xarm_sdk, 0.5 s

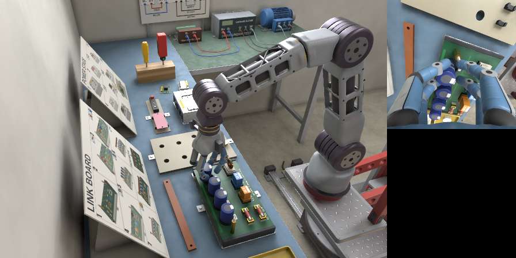R 812 6 67, -1 4 -100, -94 -34 0, 9, tips 22 -8 142, 18 17 145, -18 16 145, -18 -22 147. Base. Camera 1037 592 715, -23 -75 -62, -96 29 0
arm.set_servo_cartesian([811.8, 6.5, 67.0, -179.9, 2.2, -70.4])
arm.set_gripper_position(59)
arm.move_thumb(22.1, -7.9, 141.8)
arm.move_index(18.4, 16.8, 145.2)
arm.move_middle(-18.4, 16.4, 145.3)
arm.move_ring(-18.4, -22.1, 146.6)
base.move(0.0, 0.0, 0.0)

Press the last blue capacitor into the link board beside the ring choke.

arm.set_servo_cartesian([812.4, 7.3, 64.1, -180.0, 2.3, -70.4])
arm.set_gripper_position(299)
arm.move_thumb(17.8, -36.5, 147.7)
arm.move_index(18.4, 24.4, 147.1)
arm.move_middle(-18.4, 24.4, 146.3)
arm.move_ring(-18.4, -23.5, 146.2)
